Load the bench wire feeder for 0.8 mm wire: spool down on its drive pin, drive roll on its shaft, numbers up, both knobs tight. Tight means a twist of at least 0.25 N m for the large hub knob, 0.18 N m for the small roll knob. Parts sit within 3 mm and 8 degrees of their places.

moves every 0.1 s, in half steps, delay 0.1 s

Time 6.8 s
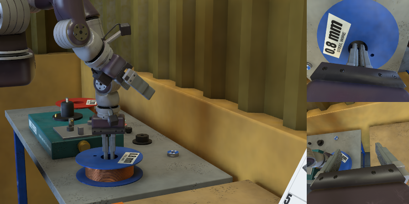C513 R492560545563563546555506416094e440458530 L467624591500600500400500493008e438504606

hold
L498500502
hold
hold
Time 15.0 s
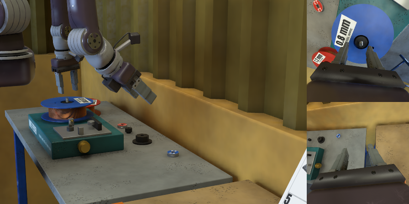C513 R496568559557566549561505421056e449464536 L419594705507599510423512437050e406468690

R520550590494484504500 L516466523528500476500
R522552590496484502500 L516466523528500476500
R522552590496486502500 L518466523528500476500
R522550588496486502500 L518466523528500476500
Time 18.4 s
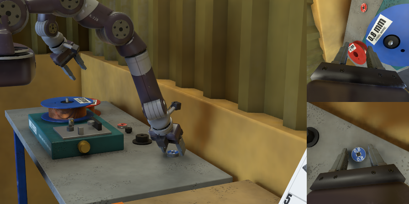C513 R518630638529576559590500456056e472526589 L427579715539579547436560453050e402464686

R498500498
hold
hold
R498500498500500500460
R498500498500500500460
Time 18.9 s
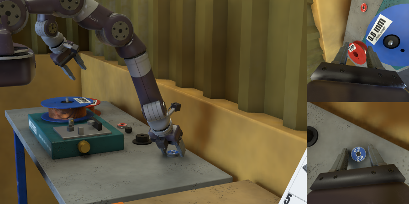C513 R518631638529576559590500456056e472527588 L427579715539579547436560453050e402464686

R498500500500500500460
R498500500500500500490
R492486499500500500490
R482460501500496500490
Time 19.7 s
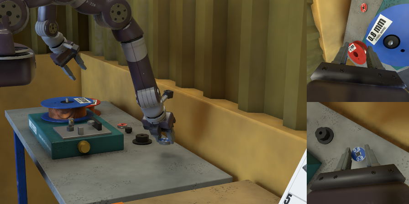C513 R509619640524576561593501463038e470515590 L427579715539579547436560453050e402464686

R407436518504474504500
R407440518502474504500
R405444517502476504500e475438518 Le502500498
R401450517502476502500
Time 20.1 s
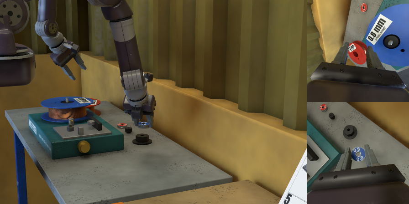C513 R490606643512575565598503479038e465500592 L427579715539579547436560453050e402464686

R398458519502476502500
R395468517502476502500
R391478516502476500500
R389488516500478500500
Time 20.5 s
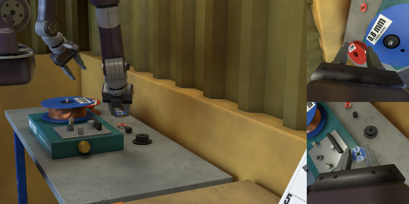C513 R469599647501575566600503495038e457490596 L427579715539579547436560453050e402464686

R389496516500478500500
R391500516500478498500
R393502515500478498500
R393504515500478498500
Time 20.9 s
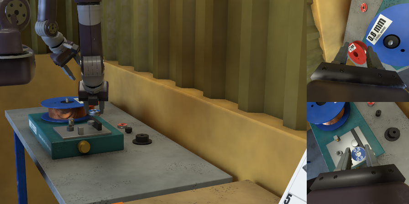C513 R447599651492575565599502510038e446488602 L427579715539579547436560453050e402464686

R405510513500482498500
R427520509500488498500
R454520503500492498500
hold
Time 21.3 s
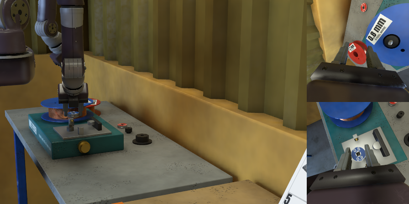C513 R431601654487576564598500520038e435490608 L427579715539579547436560453050e402464686

R494500498 L500498496
hold
hold
hold
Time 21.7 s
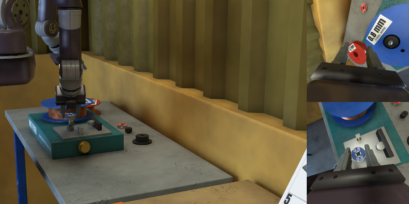C513 R428603654486576564598500522038e433491609 L427579715539579547436560453050e403464686

R496506500
R494516502
R496522500
R498522498
R498522496
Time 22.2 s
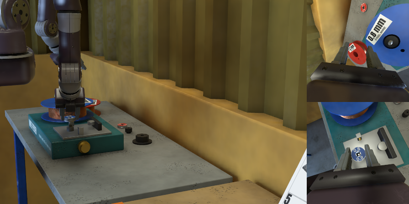C513 R427606655486576564598500522038e433494611 L427579715539579547436560453050e403464686

R498520496
R500512496
hold
hold
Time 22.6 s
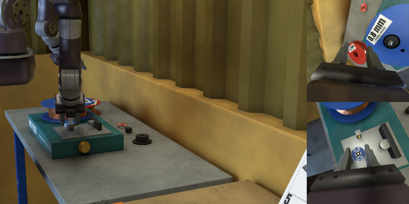C513 R427610655486576564598500522038e433498611 L427579715539579547436560453050e403464686

R498498498
R498498498500498500516 L498498498500500500510
hold
hold
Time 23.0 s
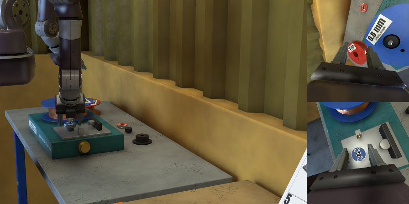C513 R427610655485576564597500523054e433498611 L427579715539579547436560453060e402464686

hold
R500494498 L502500494500498500500
R506472494502502500500 L521510481490496497500
R517448491502504500500 L544522467480494497500
R537432485500512500500 L561532454472492496500
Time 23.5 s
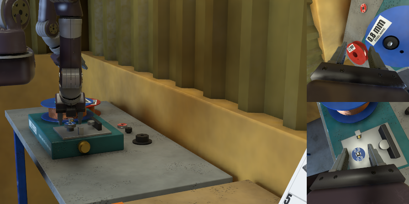C513 R428608654486576564598500522054e434496611 L429580714539580546437559450060e404464686

R556428476500522500500 L572538449468488498500
R572432469500526500500 L576542445468486500500
R581440466500528500500 L578542443468486502500
R585446464500528500500 L578542443470484506500
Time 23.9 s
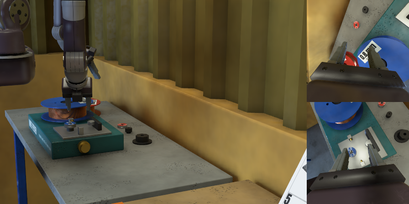C513 R439594650494575565600500509054e437483603 L443588704537588531442548434060e415469681

R581448464500526500500 L578542443471482508500
R570456469500522500500 L578542443473482510500
R554466476500516500500 L578542445475482512500
R531480486 L576542447479482515500
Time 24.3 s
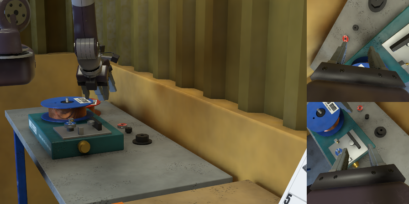C513 R455584643505575566600500492054e442473594 L459598693528594517450529419060e426476675

R510492495498504498500 L576542447481480515500
L576542445485478517500
L576544443487480517500
L572550449489480519500
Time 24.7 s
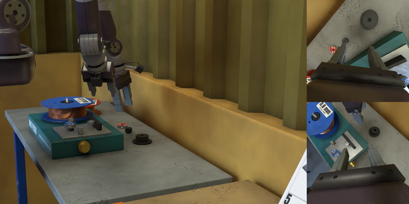C513 R459582641508576565599500487054e442471591 L475607682515599506460512409060e437488668

L565556454491480517500
L546556469493484514500
L525552482495490508500
L511532493
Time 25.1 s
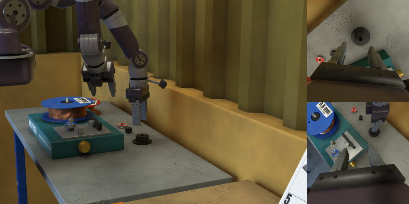C513 R459582641509576565599500487054e442471591 L488618673501600501472501404060e444507662

hold
R498498498 L500498500500500498500
hold
hold
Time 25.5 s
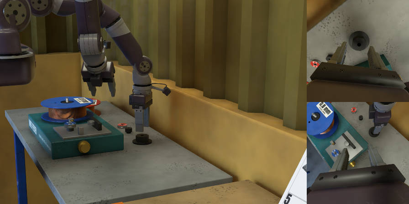C513 R459582641509576565599500487054e442471591 L490623672500600500474500404060e445513661

L496520496
L494542494
L494546494
L496534496
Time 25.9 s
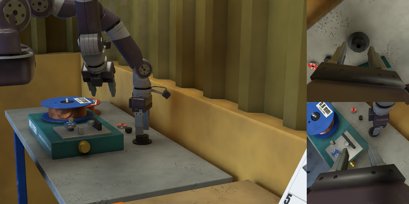C513 R459582641509576565599500487054e443471591 L489627671500600500474500404060e445517661

L498520498
L498512500
L498504500
hold
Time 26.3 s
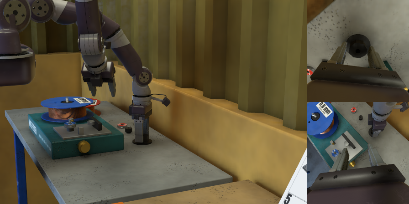C513 R459582641509576565599500487054e442471591 L489633671500600500474500404060e444523661

hold
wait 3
L496498500
hold
L498498500500498500500
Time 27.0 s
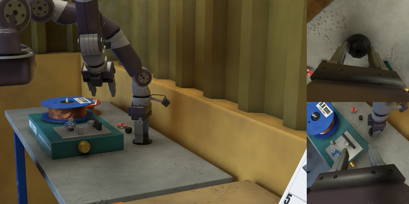C513 R459582641509576565599500487054e443471591 L489633671500600500474500404060e444523661

hold
L498498498500500500460
L498496498500500500460
L498496500500500500460
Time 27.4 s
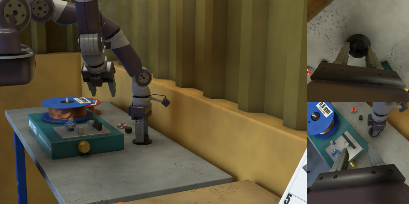C513 R459582641509576565599500487054e443471591 L489633671500600500474500403044e444523661

L498498500500500500490
L496494500500500500490
L488468503500496500490
L477438508500492500500
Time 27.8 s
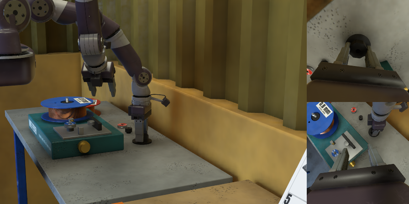C513 R459582641509576565599500487054e443471591 L489632671500600500474500403044e444522661

L461416515500484500500
L440408524500476500500
L428408529500472502500
L422412531500470502500
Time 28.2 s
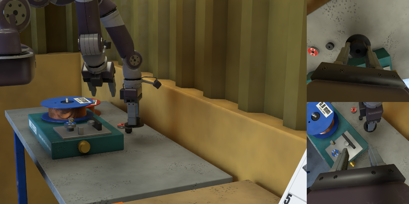C513 R459582641508576565599500487054e443471591 L480615675501600500487500401044e442502664

L422416531500470504500
L420420532500470504500
L413428536500472502500
L407438538500472502500
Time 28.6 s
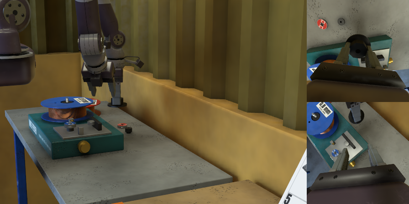C513 R459582641508576565599500487054e443471591 L464599682501600500508500400044e434482669

L401454539500470502500
L395468541500470502500
L391484542500472502500
L391496544500472502500
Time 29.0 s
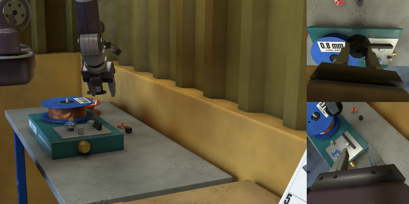C513 R459582641508576565599500487054e443471591 L444590691501600500529499404044e422469675

L393502545500470502500
L395508543500472502500
L411516534500478502500
L436522524502486502500
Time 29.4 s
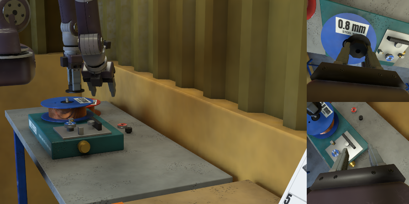C513 R459582641508576565599500487054e443471591 L423592700501600499547499412044e410467685

L465516512
L486506503
hold
hold
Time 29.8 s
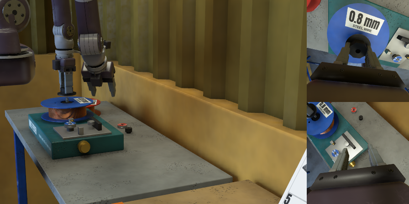C513 R459582641509576565599500487054e443471591 L416595703500600500550500414044e406469690

L498508496500498500500
L498516496
L498514496
hold
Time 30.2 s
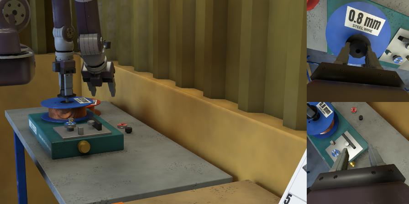C513 R459582641509576565599500487054e443471591 L416597703500600500551500414044e406471691

hold
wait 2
L500498498
L502502498
L500506498
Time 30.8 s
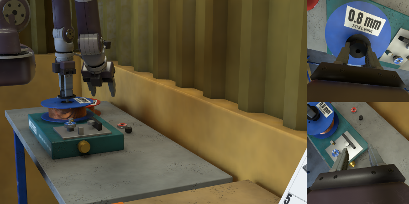C513 R459582641509576565599500487054e443471591 L416597703500600500551500414044e407471692

L500510498
L498512498
L498512496500508500500
L498508496500546500500
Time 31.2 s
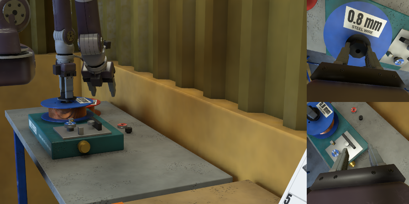C513 R459582641509576565599500487054e443471591 L417600703500600500551500414044e408473692

L500502498500586500500
L500502498500608500500
L500502496500612500500
L500502496500612500500e502504502
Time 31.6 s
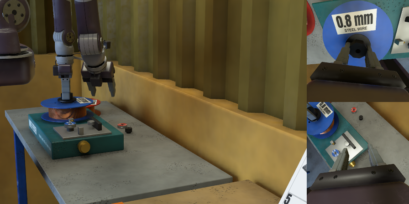C513 R459582641509576565599500487054e443471591 L416601703500600500513500401044e408474693

L500502496500614500500
L500502494500614500500e500506500
Re506500504 L500502494500614500500e502506498
L498502494500612500500e498504498
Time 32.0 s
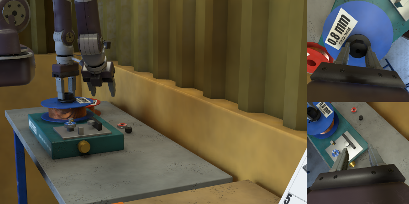C513 R459582641509576565599500487054e442471591 L416601703500600500438500422044e409474693

L498502494500612500500
L499500492500614500500
L499500492498614500500
L497500492498614500500
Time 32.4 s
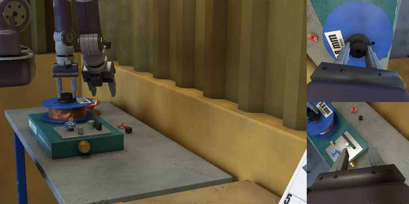C513 R460582641509576565599500487054e443471592 L417601703500600501400500501044e409474694

L497500492498614500500
L497500492498612500500
L496500494498612500500e502504500
L494500494500614502500e502502500
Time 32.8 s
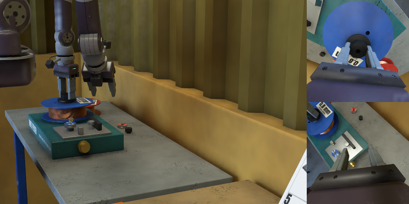C513 R459582641509576565599500487054e443471591 L417601703500600501431500573044e410474695

L494500494500614502500e500502500
L494500494500612502500e500502500
L494500496500612502500e502502500
L494500496500614502500e502504500
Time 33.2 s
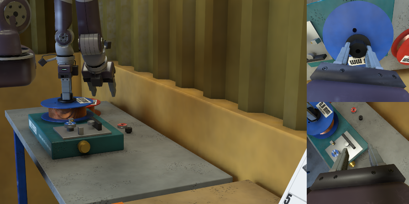C513 R460582641509576565599500487054e443471592 L417601703500600500505499600044e410474695

L494500496500614502500e500502498
L494500498500612502500e500502498
L494500498500612502500e500502498
L494500498500612500500e500502498
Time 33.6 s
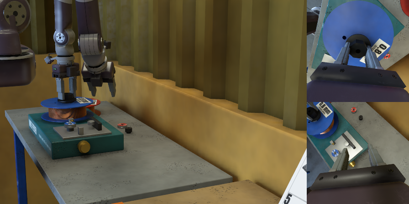C513 R459582641509576565599500487054e443471592 L417601703500600500575500566044e410474695

L496500498502614500500e500502498
L496500500502614500500e500502498
L496500500502606500500e502502500
L498500500500568500500e502502500
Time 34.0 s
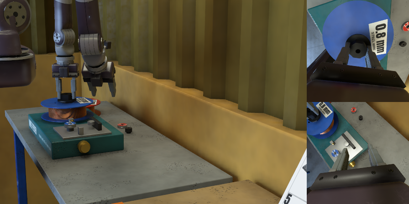C513 R459582641509576565599500487054e443471592 L417601703500600500600500491044e410474695

L498498500500528500500e480508473
Le478508470
Le478508470
Le478508470
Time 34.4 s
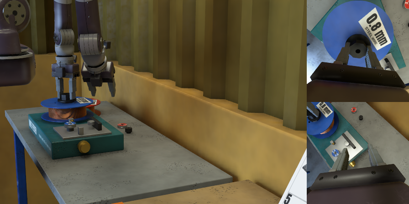C513 R459582641509576565599500487054e443471592 L417601703500600501592500462044e410474695

R498498498
hold
L498500498500500500516
hold
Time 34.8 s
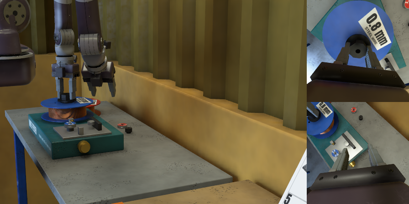C513 R459582641509576565599500487054e443471592 L417601703500600500592500461044e410474695

hold
hold
L500498498500494500500
L498496498500456500500
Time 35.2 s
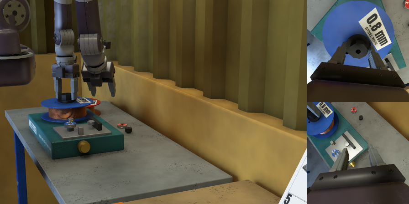C513 R459582641509576565599500487054e443471592 L417601703500600500592500462060e410474696

L498498498500416500500
L498498498500396500500
L500498498500392500500
L500498498500392500500
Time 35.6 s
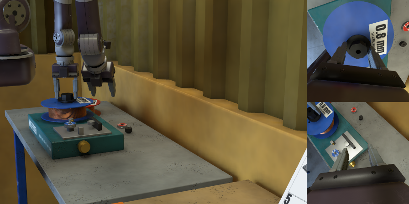C513 R459582641509576565599500487054e443471592 L417601703500600500599500510060e410474696

L498500496500392500500
L498500496500392500500
L498498498500392500500
L498498498500394500500
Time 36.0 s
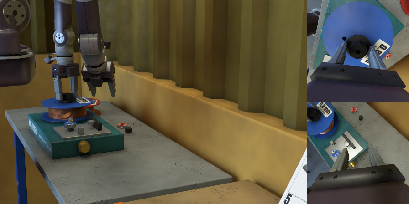C513 R459582641509576565599500487054e443471592 L417601703500600500563499578060e410474696

L498498498500394500500
L498498496500392500500
L498498498500392500500
L498500498500392500500
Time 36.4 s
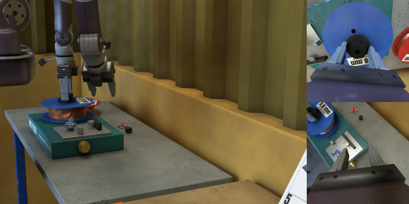C513 R459582641509576565599500487054e443471592 L417601703500600500490500599060e410474695

L498500496500392500500
L498498496500392500500
L498498498500394500500
L496500498500394500500
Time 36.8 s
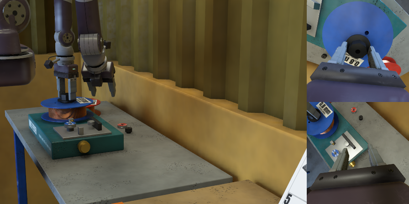C513 R459582641509576565599500487054e443471592 L417601703500600500422500563060e410474695

L498500498500392500500
L498498498502392498500
L498498496502394500500
L498498496500394500500
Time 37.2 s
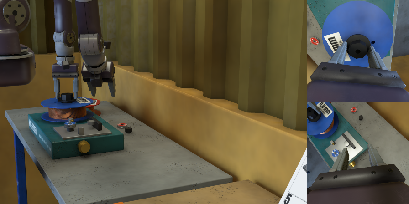C513 R459582641509576565599500487054e443471592 L417601703500600500401500489060e410474695

L500498498500392500500
L500498498500392500500
L498498498500392500500e496500496
L498498498500392500500e496500496
